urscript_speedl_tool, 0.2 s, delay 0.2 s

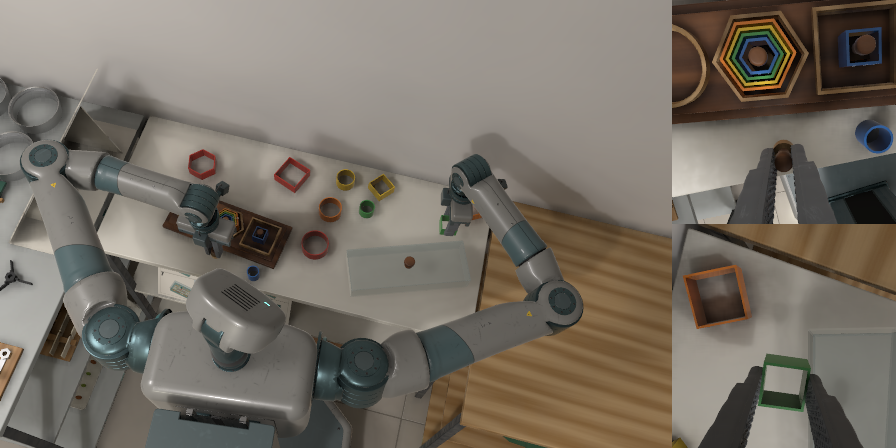R 352 1538 741, 0 100 0, -6 0 -100, 41. L -250 1560 663, -1 100 -1, 95 0 -31, 16. Base. Camera 1633, 3 90 43, 100 -4 0

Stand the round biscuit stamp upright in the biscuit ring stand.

speedl(in_tool([-0.228, -0.018, -0.008, 0.01, -0.01, -0.60]), a=5) # right
rq_move(181) # right
speedl(in_tool([0.146, -0.154, 0.000, -0.01, 0.01, 0.00]), a=5) # left
rq_move(230) # left
set_base([0.000, 0.000, 0.00])
